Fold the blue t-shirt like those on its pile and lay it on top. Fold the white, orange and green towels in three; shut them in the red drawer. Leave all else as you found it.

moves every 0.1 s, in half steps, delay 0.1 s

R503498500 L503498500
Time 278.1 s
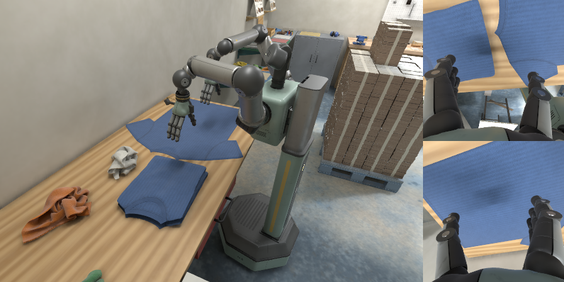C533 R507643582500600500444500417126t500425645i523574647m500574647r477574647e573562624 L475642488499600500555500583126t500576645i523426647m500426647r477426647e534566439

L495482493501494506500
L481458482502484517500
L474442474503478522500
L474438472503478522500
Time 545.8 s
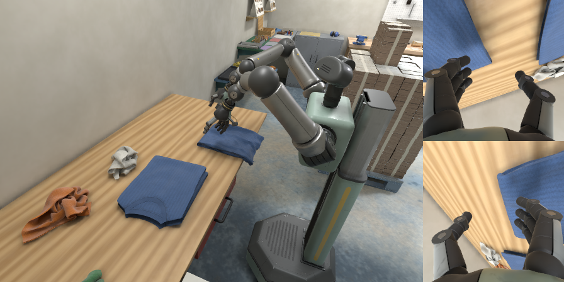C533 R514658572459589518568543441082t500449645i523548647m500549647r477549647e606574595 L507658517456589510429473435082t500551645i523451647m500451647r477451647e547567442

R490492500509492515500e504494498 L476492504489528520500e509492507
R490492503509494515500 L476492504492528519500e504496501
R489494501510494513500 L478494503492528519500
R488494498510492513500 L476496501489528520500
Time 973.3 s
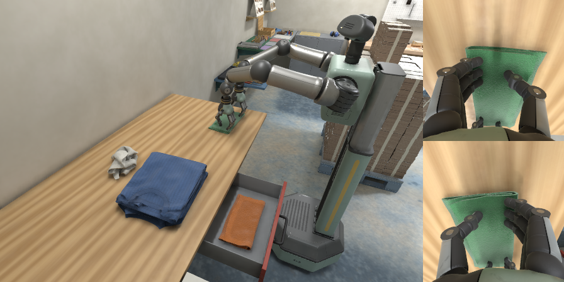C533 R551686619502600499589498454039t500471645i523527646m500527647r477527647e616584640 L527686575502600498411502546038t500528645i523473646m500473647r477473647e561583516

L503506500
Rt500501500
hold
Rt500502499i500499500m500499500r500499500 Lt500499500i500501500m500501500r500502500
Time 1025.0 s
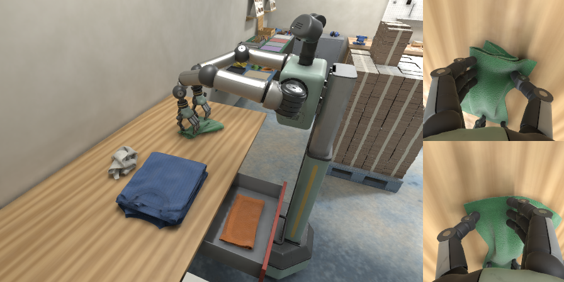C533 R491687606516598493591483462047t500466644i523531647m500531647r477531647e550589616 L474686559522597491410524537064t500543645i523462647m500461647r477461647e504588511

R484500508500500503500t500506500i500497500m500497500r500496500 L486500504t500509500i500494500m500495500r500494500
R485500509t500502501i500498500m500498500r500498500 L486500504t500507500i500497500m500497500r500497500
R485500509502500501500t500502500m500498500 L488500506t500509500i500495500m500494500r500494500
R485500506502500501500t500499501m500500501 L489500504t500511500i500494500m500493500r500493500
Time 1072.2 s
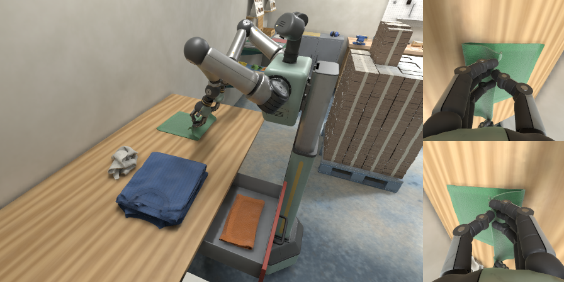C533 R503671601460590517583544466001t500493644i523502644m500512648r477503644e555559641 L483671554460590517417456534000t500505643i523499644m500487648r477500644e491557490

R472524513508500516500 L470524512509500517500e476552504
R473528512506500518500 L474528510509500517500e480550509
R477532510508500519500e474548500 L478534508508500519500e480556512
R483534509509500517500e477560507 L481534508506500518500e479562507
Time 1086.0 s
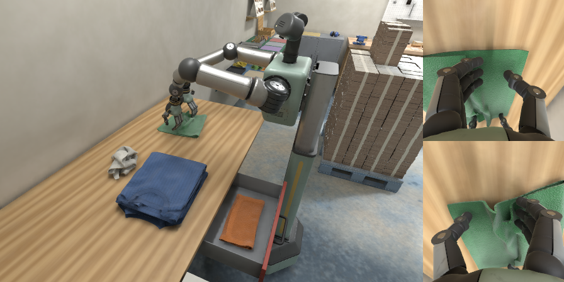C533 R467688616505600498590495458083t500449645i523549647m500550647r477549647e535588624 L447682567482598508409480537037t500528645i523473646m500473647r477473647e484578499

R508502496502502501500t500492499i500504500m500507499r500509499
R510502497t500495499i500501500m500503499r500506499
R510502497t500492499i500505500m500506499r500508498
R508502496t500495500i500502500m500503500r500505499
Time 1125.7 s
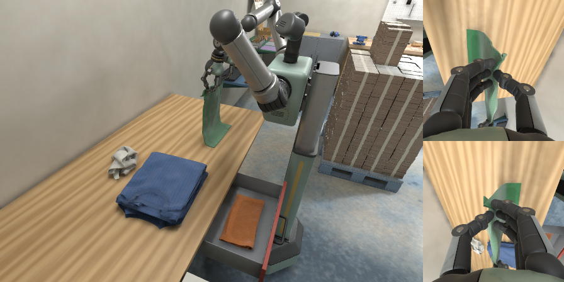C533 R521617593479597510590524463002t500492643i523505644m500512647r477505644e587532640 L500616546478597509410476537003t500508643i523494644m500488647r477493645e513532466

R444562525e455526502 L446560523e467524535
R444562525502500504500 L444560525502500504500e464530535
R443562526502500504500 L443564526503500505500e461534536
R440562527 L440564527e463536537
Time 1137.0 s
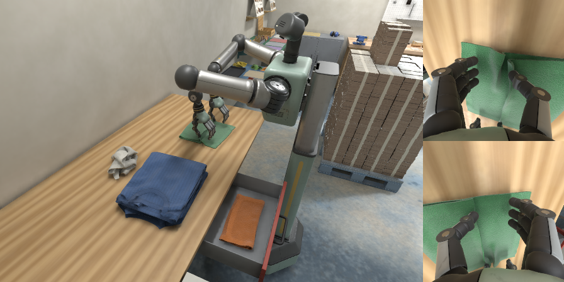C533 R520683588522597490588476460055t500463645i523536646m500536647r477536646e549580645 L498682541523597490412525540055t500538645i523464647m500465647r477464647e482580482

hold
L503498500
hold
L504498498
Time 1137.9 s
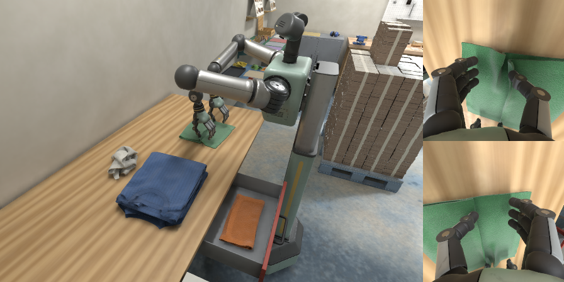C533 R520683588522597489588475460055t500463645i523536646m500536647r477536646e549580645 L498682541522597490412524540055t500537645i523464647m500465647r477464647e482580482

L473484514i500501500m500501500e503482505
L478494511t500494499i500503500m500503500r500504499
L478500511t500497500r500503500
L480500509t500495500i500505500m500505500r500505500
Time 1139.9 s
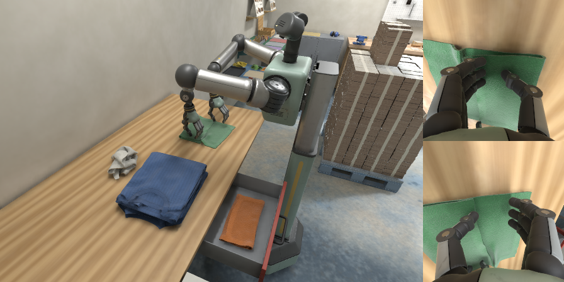C533 R520683588522597489588475460055t500463645i523536646m500536647r477536646e549580645 L482686549515599494410516541027t500523645i523478646m500478647r477478647e482581488

L508500496500500503500t500506500i500497500m500496500r500497500
L508500496t500504500i500499500m500499500r500499500
L508500496502498501500t500507500i500496500m500496500r500495500
L508500496502498504500t500504500i500498500m500499500r500498500
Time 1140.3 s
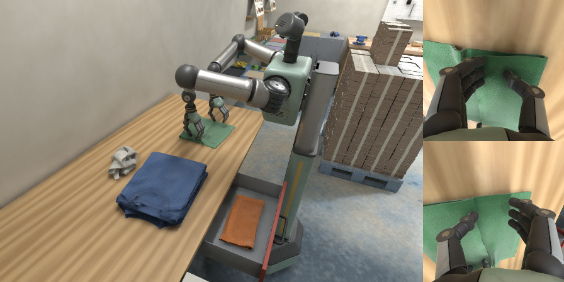C533 R520683588522597489588475460055t500463645i523536646m500536647r477536646e549580645 L483687548512599494410514541033t500526645i523476647m500475647r477476647e482581487

L508500496t500507500i500495500m500495500r500495500
L507500498500500503500t500505500i500498500m500498500r500498500
L507500498t500508500i500495500m500495500r500495500
L507500498502500501500t500506500i500498500m500498500r500498500
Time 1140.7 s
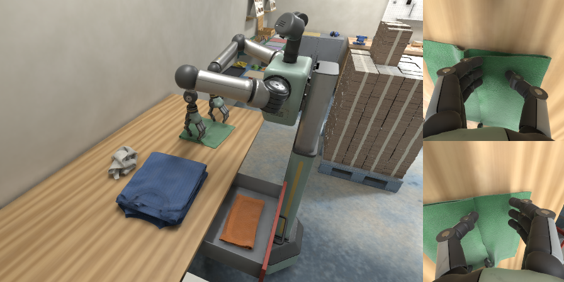C533 R520683588522597489588475460055t500463645i523536646m500536647r477536646e549580645 L484687548510599495409511540042t500531644i523472647m500472647r477472647e482581486

L508500496503498502500t500509500i500495500m500495500r500495500
L508500496t500510500i500494500m500494500r500494500
L506500499500500503500t500509500
hold
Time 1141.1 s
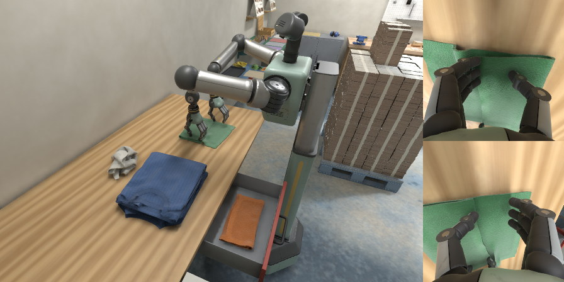C533 R520683588522597489588475460055t500463645i523536646m500536647r477536646e549580645 L485687547508600497409509540053t500538644i523468647m500468647r477467647e482581484

hold
L501498498t500503501
Lt500502501i500501500m500502500r500502500
L504500498t500500501m500501500r500501500
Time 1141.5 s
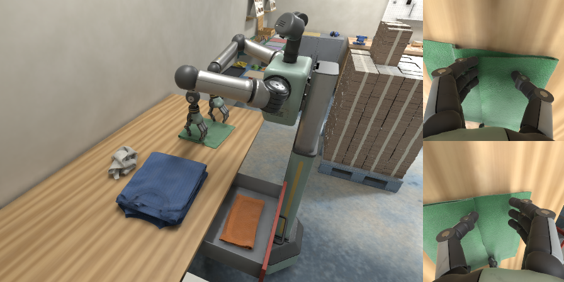C533 R520683588522597489588475460055t500463645i523536646m500536647r477536646e549580645 L485687547507600497409508540061t500543645i523465647m500465647r477464647e482581484

L507500498t500499500i500498500m500498500r500499500
L508500496502500501500i500494500m500494500r500495500
L508500496500498503500t500498500i500496500m500496500r500496500
L507500498t500501500i500494500m500494500r500494500
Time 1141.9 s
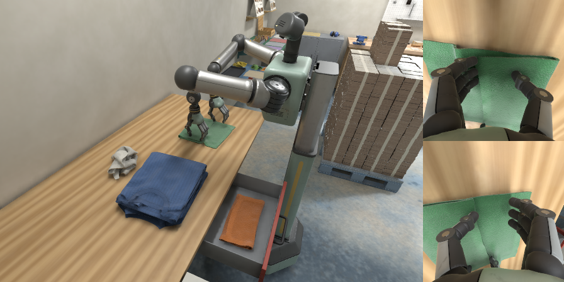C533 R520683588522597489588475460055t500463645i523536646m500536647r477536646e549580645 L486687547507600497408507540063t500543645i523462647m500462647r477463647e482581483

L507500498t500499500i500498500m500498500r500498500e500498503
L508500499502500501500t500503500i500495500m500495500r500495500e502496501
L510500497t500501500i500499500m500499500r500498500
Lt500505500i500496500m500496500r500495500
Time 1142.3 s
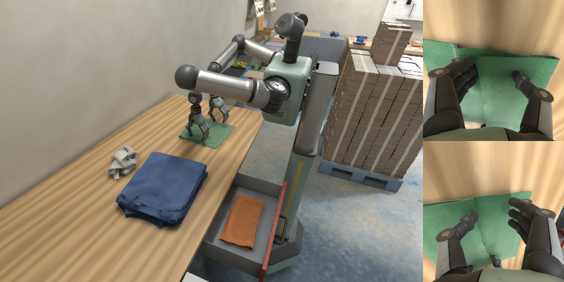C533 R520683588522597489588475460055t500463645i523536646m500536647r477536646e549580645 L487687547505600498408506539068t500544645i523458647m500458647r477459647e482580483

R501498498502500501500 L507500498500498500500t500502500i500499500m500499500r500499500
L508500496500498503500t500506500i500496500m500496500r500496500
L508500496t500503500i500499500m500499500r500499500
L507500498t500506500i500495500m500495500r500496500
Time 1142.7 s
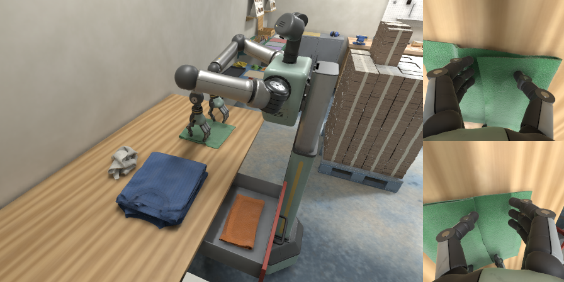C533 R520683588522597490588476460055t500463645i523536646m500536647r477536646e549580645 L489687546504600498408504538075t500548645i523456647m500456647r477456647e482580483

L507500498t500503500i500498500m500498500r500498500
L507500498502500501500t500506500i500495500m500495500r500495500
L507500498t500503500i500499500m500499500r500498500
L507500498500498503500t500506500i500496500m500496500r500496500
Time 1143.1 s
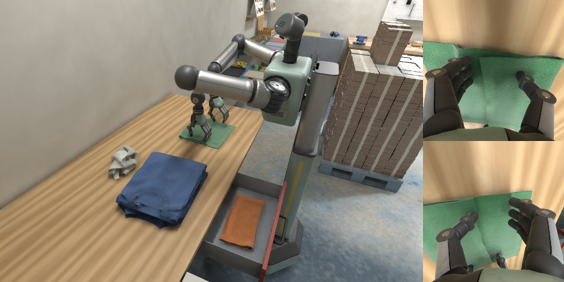C533 R520683588522597490588476460055t500463645i523536646m500536647r477536646e549580645 L490687546503600499408503538083t500552645i523452647m500452647r477452647e482580482

L507500498500498503500t500503500i500499500m500499500r500499500
R502500501 L507500498t500505500i500495500m500496500r500496500
L507500498502500501500t500502500i500499500m500499500r500499500
L507500498500498503500t500504500i500496500m500496500r500496500
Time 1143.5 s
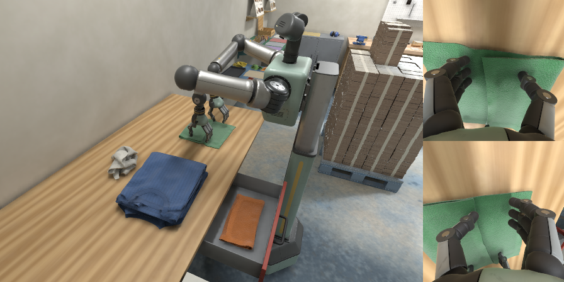C533 R520683588522597490588476460055t500463645i523536646m500536647r477536646e549580645 L491687545501600499407502537089t500556645i523449647m500450647r477449647e482580482

L507500498500498503500t500501500i500499500m500499500r500499500
R503498500 L507500498t500504500i500496500m500495500r500496500
L507500498502500501500t500501500i500499500m500498500r500499500
L507500498t500504500i500496500m500495500r500496500
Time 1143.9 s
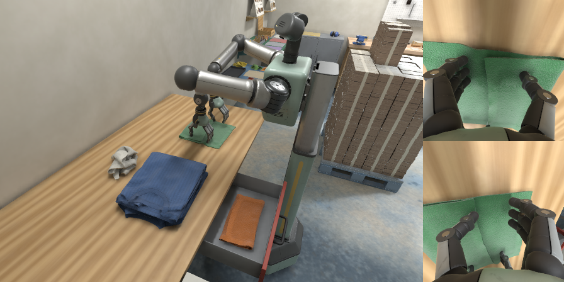C533 R520683588522597490588476460055t500463645i523536646m500536647r477536646e549580645 L492688545500600500407500537095t500560645i523447647m500446647r477447647e482580481

L507500498t500501500i500498500m500499500r500498500
L507500498t500504499i500495499m500496499r500495499
L507500498t500502500i500498500m500499500r500498500
L508500499t500505499i500495500m500496500r500495500
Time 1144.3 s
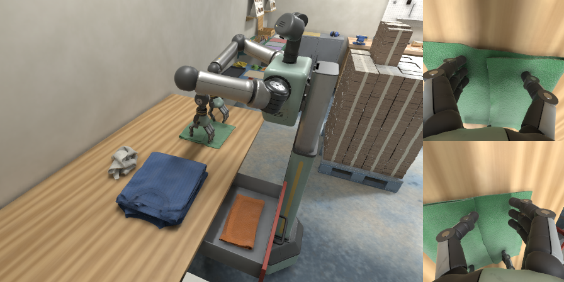C533 R520683588522597490588476460055t500463645i523536646m500536647r477536646e549580645 L493688545499600501407499537102t500563644i523443647m500443647r477443647e482581481

L510500497t500502500i500499500m500499500r500499500
Lt500504500i500497500m500496500r500497500
L507500498499500502500t500506500i500494500m500494500r500494500
Lt500509499i500491500m500491500r500491500
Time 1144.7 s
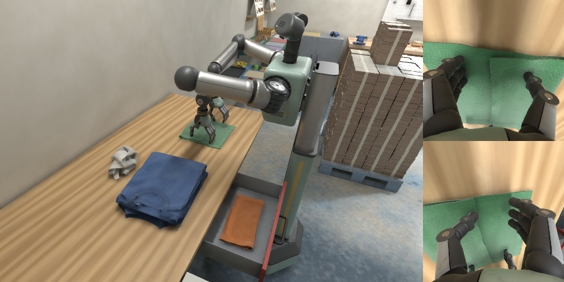C533 R520683588522597490588476460055t500463645i523536646m500536647r477536646e549580645 L494688544499600501407499537109t500567644i523441647m500440647r477440647e482581481

Lt500509499i500489500m500489500r500489500
L501498498t500506500i500491500m500491500r500489499
Lt500501502
Lt500497503r500498500
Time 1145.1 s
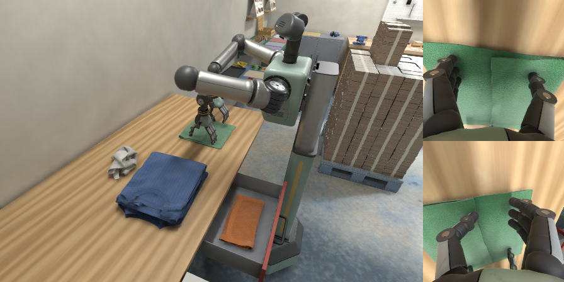C533 R520683588522597490588476460055t500463645i523536646m500536647r477536646e549580645 L494688544499600500407499537126t500576644i523428647m500428647r477427647e482581481

Lt500495503
L500500500t500495502
Lr500501500
hold
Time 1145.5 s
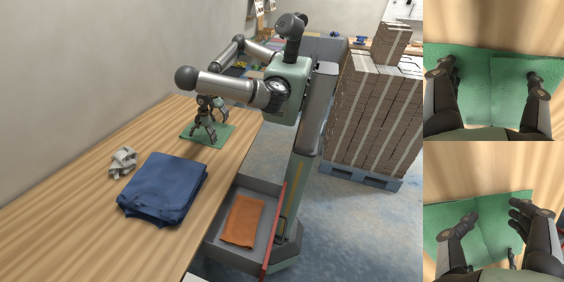C533 R520683588522597490588476460055t500463645i523536646m500536647r477536646e549580645 L494688544498600500407498537126t500573646i523427647m500427647r477426647e482581481

Lt500498501
hold
Lt500499500
R503498500r500499500 L503498500i500502500m500502500r500502500
R507498498500498503500 L507492498t500497501i500502501m500502501r500503501
R508496496503498505500t500501500 L510486497502500501500t500491503i500505502m500505502r500505502
R508496496502498507500t500505500i500498500m500498500r500498500 L511482496t500486504i500507502m500507502r500507502
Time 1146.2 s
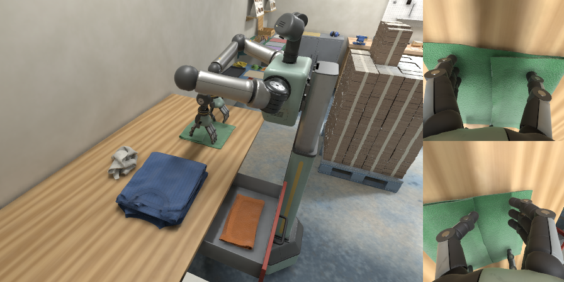C533 R520683588521597491589477461055t500463645i523536646m500536647r477535646e549580645 L495687544498600500407498537126t500572646i523428647m500429647r477429647e482580481

R509496495502498507500t500501500i500500501m500499500r500500501 L512482494t500491502i500505501m500505501r500505501
R510496497502500507500t500504500i500498500m500497500r500498500 L511484496t500505497i500498498m500498498r500498498
R508496496503500505500t500500499m500499500r500499500 L511486496t500505496i500499498m500499498r500500498
R509498495502498504500t500499500 L511490496t500504496i500500498m500500498r500501498
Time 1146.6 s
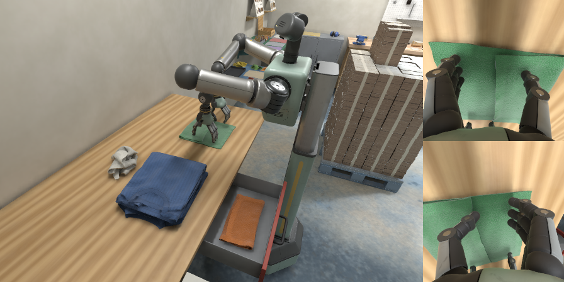C533 R522682587516598493590482461051t500465645i523535647m500534647r477534647e550579646 L497683543498600501407497537115t500565647i523432648m500433648r477433648e482578479

R511500493t500499500m500499500r500499500 L512496494t500499498i500503499m500503499r500504499
R511500496500500503500i500499500 L515500494t500496500i500504500m500504500r500505500
R511500496t500501500 L515500494t500496500i500505500m500504500r500505500
R511500496502500501500t500505500i500498500m500498500r500498500 L515498494i500505500m500505500r500505500
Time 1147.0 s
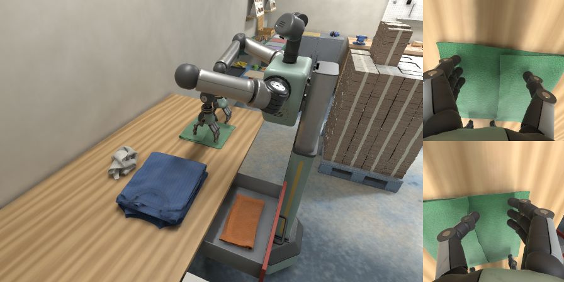C533 R523682586514599494591485461051t500465645i523533647m500533647r477533647e550578646 L499683542498600501407498537112t500565645i523436647m500436647r477437646e483578479

R511500493502498501500t500500501i500499500m500499500r500499500 L513498493498500499500t500497500i500504500r500505500
R511500493500498503500t500501500 L513498493t500498500i500505500m500504500r500504500
R509500495500500503500i500499500m500499500r500499500 L515498494t500495500i500505500m500504500r500506500
R511498496 L515498494500500497500t500497500i500505500m500504500
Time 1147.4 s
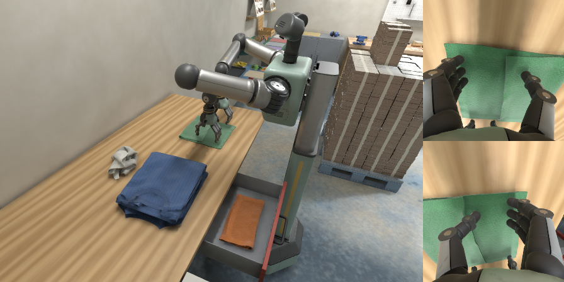C533 R525682585513599494591486462048t500466645i523532647m500532647r477532647e550578646 L502683540498600500407498536104t500562645i523441647m500441647r477443646e483578479

R512498494502500501500 L515500494t500495500i500505500m500505500r500506500e500496497
R509500495502498504500t500501500i500499500r500499500 L513500493t500496500i500505500m500505500
R509500495 L513498493t500495500i500505500m500505500r500505500
R511500496t500505499i500498499m500497499r500497499 L515498494t500493500i500505500m500505500
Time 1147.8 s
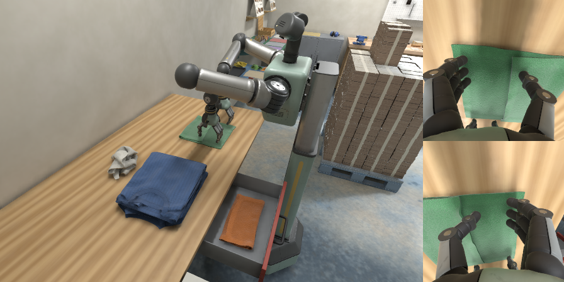C533 R527682584511599495592488462047t500467645i523532647m500532647r477532647e550578646 L504683539500600500407500537095t500558645i523446647m500445647r477448646e483577478

R511500496500500503500t500501500i500499500m500499500r500499500 L515498494498500499500t500490500i500505500m500505500r500505500
R512500494t500504500i500498500m500498500r500498500 L514500496i500505500m500505500
R512498494502500501500t500499500i500499500r500500501 L514500496t500492499i500505500m500505500r500506500
R509498495502500501500i500499500r500499500 L515498494t500499499i500505500m500505500
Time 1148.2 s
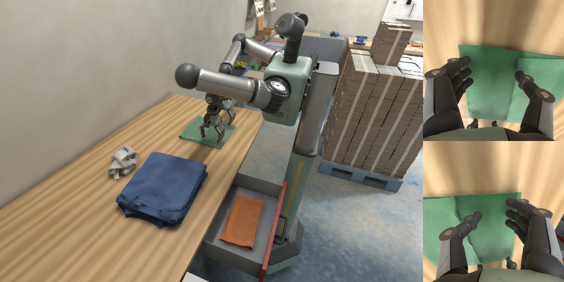C533 R529683583510599496592490462043t500470645i523530646m500530646r477530647e550578646 L507683538500600500407500536079t500549645i523453647m500452647r477454646e483577478

R509500495500500503500t500499500 L515498491500500497500t500498500i500505500m500505500r500505500
R511500493500498503500 L513498493i500505500m500505500r500504500
R509500495 L515498494t500496500i500505500m500505500r500505500
R509498495500500503500t500504500i500498500m500498500r500498500 L515498494i500505500m500505500r500504500
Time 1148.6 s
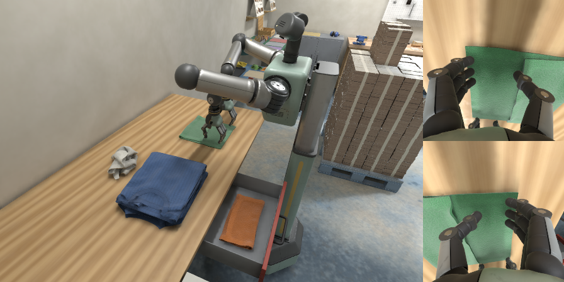C533 R531683582508600497593491463043t500469645i523530646m500529646r477529647e550578646 L510683536502600499407502536072t500547645i523458647m500457647r477459646e483578478

R511498496502500504500t500502500m500499500r500499500 L515500494t500494500i500505500m500505500r500505500
R511500496t500503500m500498500r500498500 L512498494498500499500i500505500m500505500r500504500
R509500495t500500501m500499500r500499500 L513498493t500493500i500505500m500505500r500505500
R511500493502500501500 L515498494t500495500i500505500m500505500r500505500
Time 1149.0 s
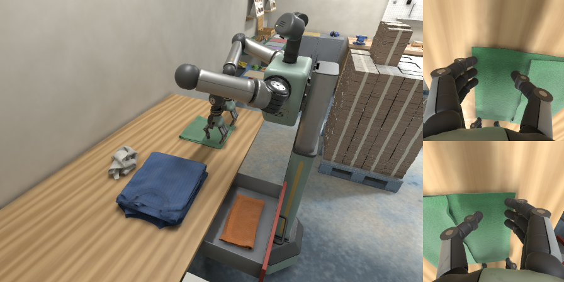C533 R532683581506600497593493463040t500471645i523528646m500528646r477528647e549578645 L512683535502600499407502536062t500542645i523463647m500462647r477463646e483578478

R512500494500498503500i500499500 L515500494501500498500t500493500i500505500m500505500r500505500
R512500494500498503500 L515498494i500505500m500505500r500505500
R511498496t500501499m500499500r500499500 L515498494498500499500t500495500i500505500m500505500r500505500
R511498496502500501500e496492492 L512498494t500495500i500505500m500505500r500505500
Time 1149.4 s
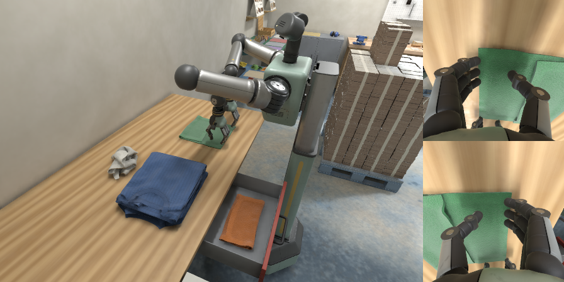C533 R535683580505600498593495464039t500471646i523527646m500527646r477527647e549579645 L516683534503600499407503536049t500535645i523469647m500468647r477469646e483578477

R508500496500500503500 L511498496t500495500m500504500
R505500497 Lt500495500m500503500
L504500498i500502500
Lt500499500i500501500
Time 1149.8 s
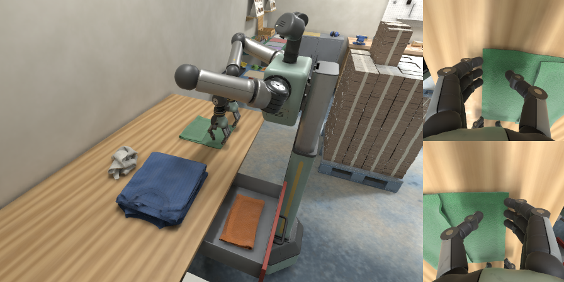C533 R536683579504600498593496464037t500472645i523527646m500527646r477527647e548577644 L517683533503600499407504536040t500530645i523473647m500473647r477473646e483578478

Lt500498500i500499500
R501500498 L502500501i500499500
R500506500 L499504502
R500510500 L498510503
R500512500 L498512503500502500500
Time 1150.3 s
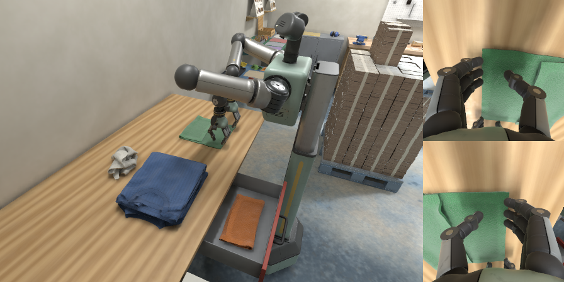C533 R536684579504600498593496464037t500472645i523527646m500527646r477527647e548578644 L517683533503600498407504536038t500529645i523473647m500473647r477474646e482579478

R500512500502502501500 L498512503
R500510500 L498512503
R501510498 L496510502
R501512498500502500500 L496510502500502500500
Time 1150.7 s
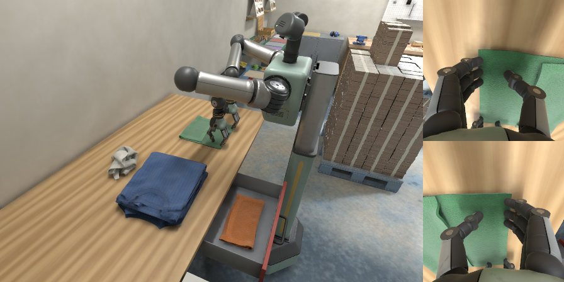C533 R535687579503600499593497463037t500472645i523527646m500527646r477527647e547580643 L516686534503600498407504537037t500528645i523473647m500473647r477474646e482581479

R502510501 L498510503
R502504501
hold
Rt500500501
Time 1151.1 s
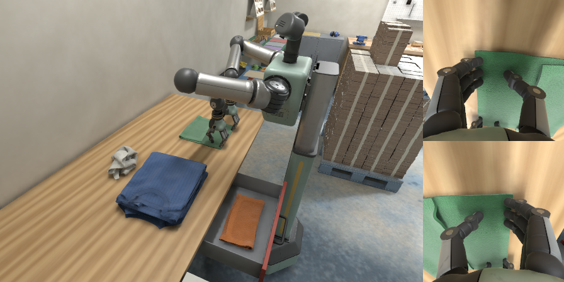C533 R535689579503600499592497462037t500472644i523527646m500527646r477527647e547581643 L515688534503600498408504538037t500528645i523473647m500473647r477474646e482582479

hold
Rt500501500i500498500m500498500r500498500 L502500501t500498500i500503500m500503500r500502500
R499504502t500503500i500499500 L499502502t500496499i500502500
R498504503t500508498i500496499m500496499r500495499 L498502503t500491498i500505499m500505499r500504499
R498504503t500512497i500494499m500493499r500493499 L498502503t500486496i500507498m500507498r500507498
R498504503t500512497i500493499 L498502503
